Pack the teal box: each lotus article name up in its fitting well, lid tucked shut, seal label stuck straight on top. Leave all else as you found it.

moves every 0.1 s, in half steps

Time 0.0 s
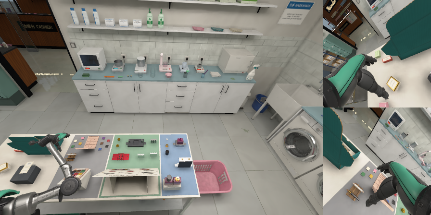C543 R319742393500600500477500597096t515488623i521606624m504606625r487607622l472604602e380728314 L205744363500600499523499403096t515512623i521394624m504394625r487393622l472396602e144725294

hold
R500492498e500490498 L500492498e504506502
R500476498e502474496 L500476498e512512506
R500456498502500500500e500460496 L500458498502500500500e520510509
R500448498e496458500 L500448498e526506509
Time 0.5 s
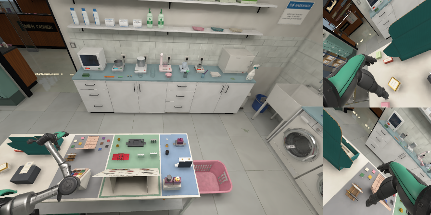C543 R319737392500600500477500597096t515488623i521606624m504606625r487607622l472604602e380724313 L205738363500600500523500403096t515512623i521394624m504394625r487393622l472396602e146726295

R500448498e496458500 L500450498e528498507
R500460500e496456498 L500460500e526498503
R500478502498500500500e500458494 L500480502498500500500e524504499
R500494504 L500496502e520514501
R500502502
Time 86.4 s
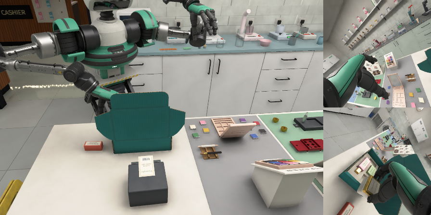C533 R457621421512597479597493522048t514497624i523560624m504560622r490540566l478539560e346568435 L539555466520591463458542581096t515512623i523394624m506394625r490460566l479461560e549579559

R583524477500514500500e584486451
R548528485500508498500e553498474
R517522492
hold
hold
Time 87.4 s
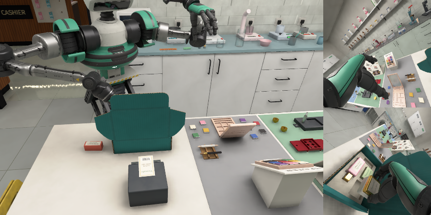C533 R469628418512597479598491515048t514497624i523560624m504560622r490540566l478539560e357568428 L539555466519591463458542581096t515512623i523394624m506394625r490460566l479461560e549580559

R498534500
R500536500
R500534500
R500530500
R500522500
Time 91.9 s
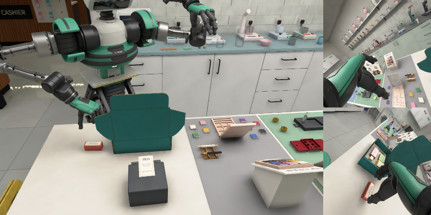C533 R430633420503600491600498508058t513495624i521569625m504568625r490540566l478539560e329572452 L539555466519591463458542581096t515512623i523394624m506394625r490460566l479461560e549579559

R454542447522514517500
R478546465513508509500
R493538487506504505500
R500518498
hold
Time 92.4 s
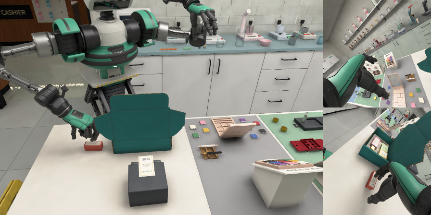C533 R425641414497600500600503503058t513495624i521569625m504568625r490540566l478539560e331572448 L539555466519591463458542581096t515512623i523394624m506394625r490460566l479461560e549579559

R500500500
hold
Rt501508500i500507500m500507500
Rt502513501i499511501m501508501
Rt502512500i499511501m501511502
Rt502509500i499511501m500511502
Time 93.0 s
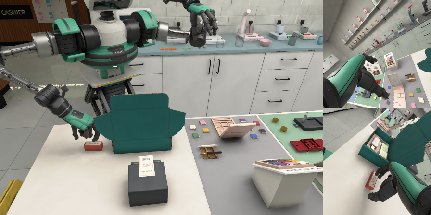C533 R425641414497600500600503503056t514507625i521579626m504577627r490540566l478539560e331572448 L539555466519591463458542581096t515512623i523394624m506394625r490460566l479461560e549579559

Ri500511500m500511502
Ri500511500m500511501
Rt500501500i501511499m500511500
Ri500509499m500511500
Ri500508499m500511499
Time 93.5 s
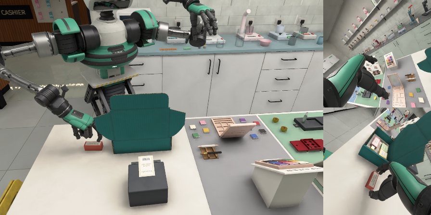C533 R425641414497600500600503503069t515512625i521596626m504595628r490540566l478539560e331572448 L539555466519591463458542581096t515512623i523394624m506394625r490460566l479461560e549579559

Ri500506499m500511499
Ri500505499m500510498
Ri501506499m500509498
Rm500508498
Ri500505498m500505498
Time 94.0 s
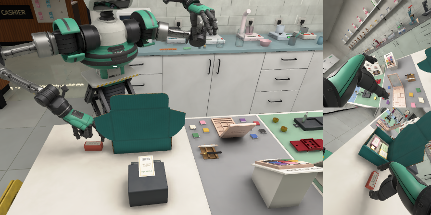C533 R425641414497600500600503503082t515512625i522606624m504611626r490540566l478539560e331572448 L539555466519591463458542581096t515512623i523394624m506394625r490460566l479461560e549579559

R502504500
R506514497
R507524495
R504532496500498500500
R502530498
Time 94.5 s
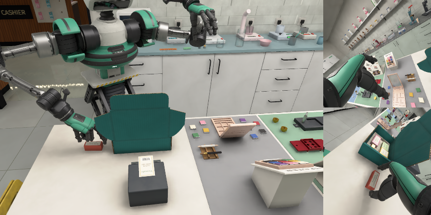C533 R426645413497600500600503503083t515512625i521607624m504613624r490540566l478539560e333572446 L539555466519591463458542581096t515512623i523394624m506394625r490460566l479461560e549579559

R500524500
R500514500
R500508502
hold
hold
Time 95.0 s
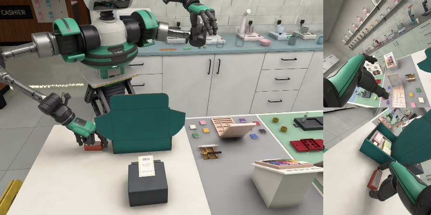C533 R426649413497600500600503503084t515512625i521608623m504613624r490540566l478539560e334573445 L539555466519591463458542581096t515512623i523394624m506394625r490460566l479461560e549579559

hold
Rt502515500i501501499m500489502
Ri501498501
Rt502515500m500489502
Rt502515499i500501500m500489501
Rt502516498i500501499m499489501
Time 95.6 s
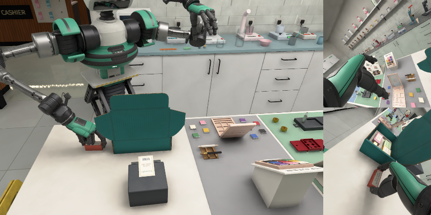C533 R426649413497600500600503503067t517523626i522607624m504604626r490540566l478539560e334573445 L539555466519591463458542581096t515512623i523394624m506394625r490460566l479461560e549579559

Rt503520496i501502499
Rt503521496m500489501
Rt501520496
Ri501500500
hold
hold
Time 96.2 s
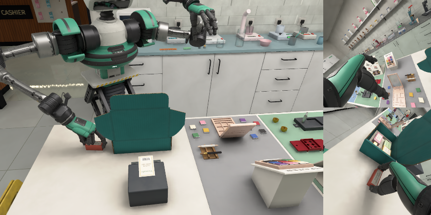C533 R426649413497600500600503503065t520526626i522609623m503605626r490540566l478539560e334573445 L539555466519591463458542581096t515512623i523394624m506394625r490460566l479461560e549579559

R500470500
R498440504
R484412520500502500500
R475402542e460506556
R497398542502504498500e474506535
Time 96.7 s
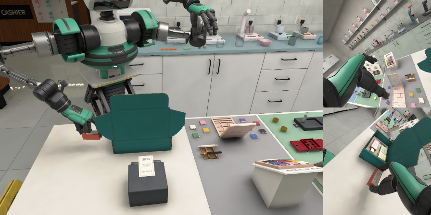C533 R424634417497600500600503503065t520527626i522609623m503605626r490540566l478539560e328572452 L539555466519591463458542581096t515512623i523394624m506394625r490460566l479461560e549579559

R533400532e504500496
R564400519502500500500
R577410517500498502500
R569432514498498502500
R549456510498498502500
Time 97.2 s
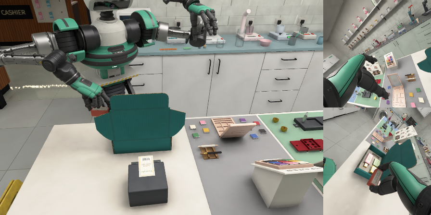C533 R437611423497600500600503503065t520527626i522609623m503605626r490540566l478539560e335569444 L539556466519591463458541581096t515512623i523394624m506394625r490460566l479461560e549579559

R526480505
R508492503
hold
hold
hold
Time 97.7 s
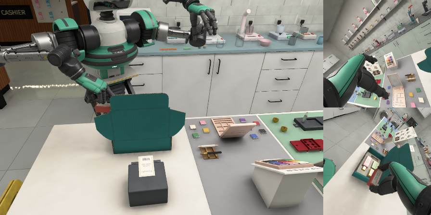C533 R440609424497600500600503503065t520527626i522609623m503605626r490540566l478539560e337568442 L539555466519591463458542581096t515512623i523394624m506394625r490460566l479461560e549579559

B500502497
B498508487
B495517472
B493526457
B492534444
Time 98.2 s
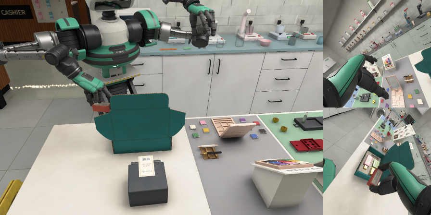C533 R436609427497600500600503496065t520527626i522609623m503605626r490540566l478539560e335568453 L537555463517591462464541584096t515512623i523394624m506394625r490460566l479461560e554579556

B491540434
B490545426
B489547421
B489548420
B489547423
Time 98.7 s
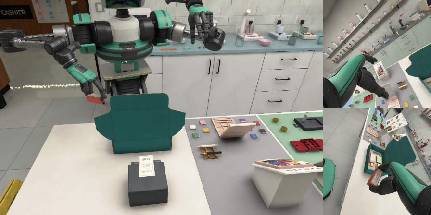C533 R425609446497600501596503471065t520527626i522609623m503605626r490540566l478539560e332568495 L531555455507591459486542590096t515512623i523394624m506394625r490460566l479461560e570579540

B490544429
B491538437
B493531448
R496502496 B494522462
B496513478
